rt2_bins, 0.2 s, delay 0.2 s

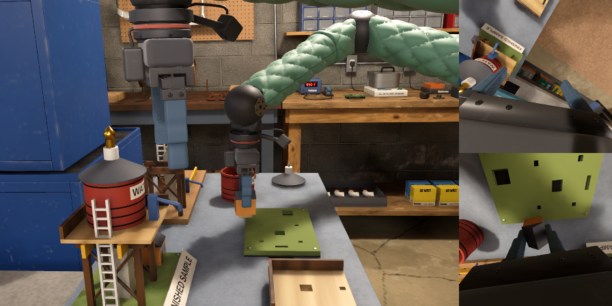R 649 -519 74, 1 0 -100, 20 98 0, 39. L 858 -160 298, 0 0 -100, 0 100 0, 110. Base. Camera 922 327 416, -26 -93 -26, -96 28 -2

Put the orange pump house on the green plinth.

0 114 125 129 128 128 73 254 128 128 128 128 128 128 0 128 128 128
